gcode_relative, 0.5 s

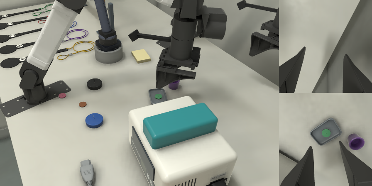R 291 -14 71, -2 -3 -100, -58 81 -1, 52. L 396 294 109, -1 -3 -100, 0 100 -3, 75. Camera 747 -457 536, -60 49 -63, 62 78 1

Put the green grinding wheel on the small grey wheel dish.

T1 G91 G1 X-0.1 Y-0.2 Z29.9 A0.1 B-0.1 C0.0 S52.3
